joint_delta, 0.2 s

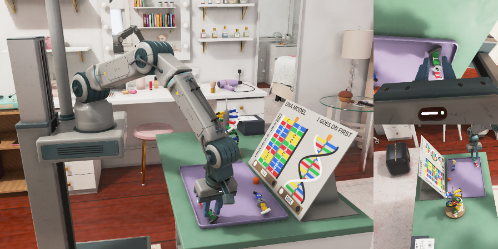R joints 50 65 -6 70 15 63 -163, 433 -436 784, -6 31 -95, -98 -20 -1, 26. Torso joints 533. Base. Camera 259 -1268 1319, 12 95 -30, 99 -13 -2

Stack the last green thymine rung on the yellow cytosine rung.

R498511496497506491495500 B500500500
